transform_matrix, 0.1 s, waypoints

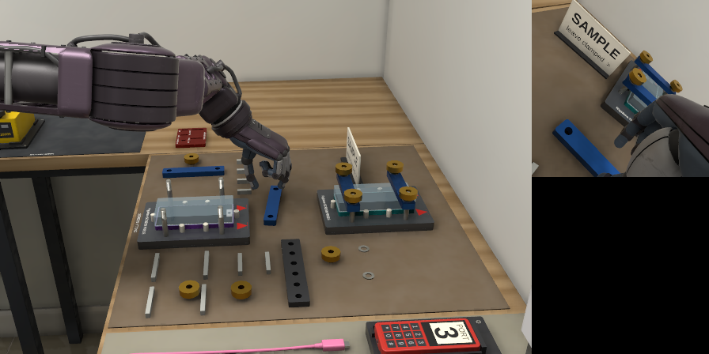R 554 -169 49, -1 0 -100, 91 -42 -1, 18, tips 13 18 105, 13 61 105, 5 37 62, -8 34 55, -18 33 50. Base. Camera 190 -968 537, 36 80 -48, 91 -42 -2
matrix: 0.416 0.909 -0.006 0.554 0.909 -0.416 0.004 -0.169 0.001 -0.008 -1.000 0.049; gripper: 0.018; thumb: 0.013 0.018 0.105; index: 0.013 0.061 0.105; middle: 0.005 0.037 0.062; ring: -0.008 0.034 0.055; little: -0.018 0.033 0.050
base: 0.000 0.000 0.000

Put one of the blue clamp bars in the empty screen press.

matrix: 0.517 0.856 -0.003 0.563 0.856 -0.517 0.001 -0.168 -0.001 -0.003 -1.000 0.040; gripper: 0.017; thumb: 0.013 0.019 0.104; index: 0.013 0.060 0.105; middle: 0.005 0.036 0.062; ring: -0.008 0.034 0.056
